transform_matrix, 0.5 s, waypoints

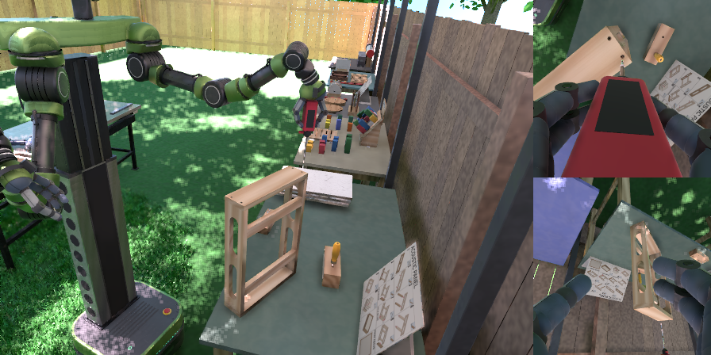R 451 -475 1371, 39 41 -82, -77 63 -5, 55, tips 0 -37 145, 12 35 146, -12 36 147. L 815 243 1470, -1 -1 -100, 82 57 -1, 35, tips 0 26 144, 12 -26 146, -12 -26 146. Base. Camera 1229 -900 1867, -39 80 -46, 88 47 6
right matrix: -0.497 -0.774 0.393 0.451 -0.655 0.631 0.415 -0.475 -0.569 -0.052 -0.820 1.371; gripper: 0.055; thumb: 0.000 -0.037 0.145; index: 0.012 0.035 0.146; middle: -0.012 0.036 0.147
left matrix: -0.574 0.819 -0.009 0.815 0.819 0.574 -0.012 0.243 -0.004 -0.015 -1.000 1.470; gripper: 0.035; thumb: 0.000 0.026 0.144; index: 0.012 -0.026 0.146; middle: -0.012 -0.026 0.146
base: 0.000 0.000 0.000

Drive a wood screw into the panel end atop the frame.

right matrix: -0.498 -0.771 0.397 0.451 -0.655 0.634 0.411 -0.475 -0.568 -0.055 -0.821 1.371; thumb: 0.000 -0.036 0.145; middle: -0.012 0.037 0.147
left matrix: -0.583 0.812 -0.008 0.810 0.812 0.583 -0.008 0.245 -0.001 -0.011 -1.000 1.459; gripper: 0.020; thumb: 0.000 -0.013 0.126; index: 0.012 0.011 0.128; middle: -0.012 0.010 0.128
base: 0.000 -0.001 0.000
